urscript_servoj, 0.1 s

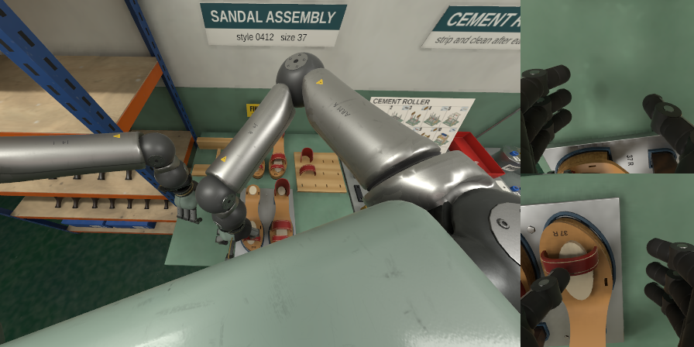R joints 91 1 -113 128 -71 -14 145, 268 3 93, 1 1 -100, 35 94 1, 70, tips 0 -44 145, 23 43 146, 0 44 147, -23 43 147. L joints 93 28 -113 118 -70 -8 -37, 413 115 97, 0 1 -100, 82 -57 0, 65, tips 0 42 145, 23 -41 146, 0 -41 147, -23 -41 147. Torso joints 830. Base. Head -19 58. Camera 121 -21 702, 50 -17 -85, -33 -94 0
servoj([1.5869, 0.0243, -1.9708, 2.2364, -1.2379, -0.2437, 2.5268]) # right
rq_move(114) # right
set_thumb([0.000, -0.044, 0.145]) # right
set_index([0.023, 0.043, 0.146]) # right
set_middle([0.000, 0.044, 0.147]) # right
set_ring([-0.023, 0.043, 0.147]) # right
servoj([1.6226, 0.4875, -1.9718, 2.0547, -1.2246, -0.1377, -0.6406]) # left
rq_move(123) # left
set_thumb([0.000, 0.042, 0.145]) # left
set_index([0.023, -0.041, 0.146]) # left
set_middle([0.000, -0.041, 0.147]) # left
set_ring([-0.023, -0.041, 0.147]) # left
set_torso([0.830])
set_base([0.000, 0.000, 0.0000])
set_head([-0.3342, 1.0130])

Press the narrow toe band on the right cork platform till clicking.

servoj([1.5702, 0.0157, -1.9826, 2.2129, -1.2318, -0.2564, 2.5120]) # right
rq_move(113) # right
servoj([1.6227, 0.4874, -1.9715, 2.0555, -1.2247, -0.1379, -0.6399]) # left
rq_move(122) # left
set_thumb([0.000, 0.043, 0.145]) # left
set_base([0.000, 0.000, -0.0002])
